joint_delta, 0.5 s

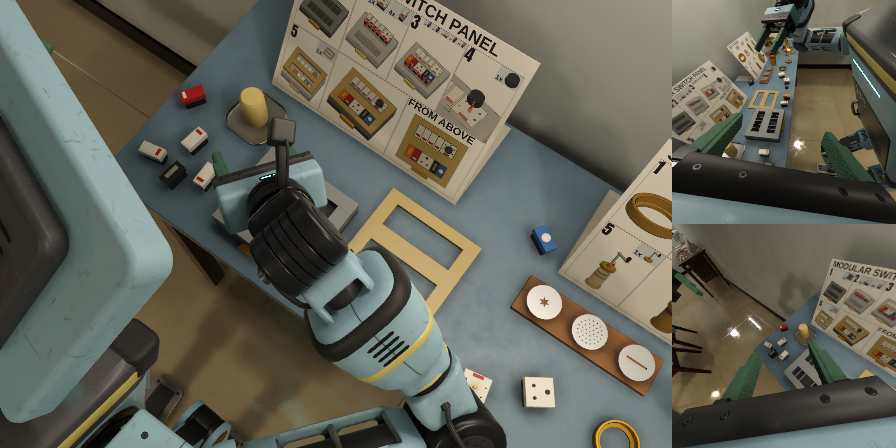R joints 98 44 -34 132 -94 81 29, 429 -101 386, 42 69 -58, 81 -57 -9, 65. L joints 65 75 -5 134 133 -65 138, 340 199 385, 12 -88 -45, -97 0 -26, 110. Torso joints 406. Base. Camera 213 -382 1082, 27 20 -94, 57 -82 -1

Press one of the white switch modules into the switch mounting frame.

R403423391468403436373500 L499500501500500500500500
